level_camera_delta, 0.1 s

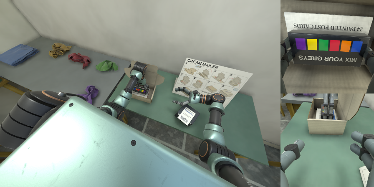R 261 589 346, -87 34 36, 34 -12 93, 79, tips 0 -48 146, 12 48 146, -12 48 147. L 0 657 451, 0 100 0, -95 0 32, 115, tips 0 68 145, 12 -64 147, -12 -64 147. Base. Head 28 58. Camera 713, 0 85 53, 100 0 0

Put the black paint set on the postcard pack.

R500500500500500500501m500500500 L500508500501500500485t500484503i500512502m500514502 B500500500
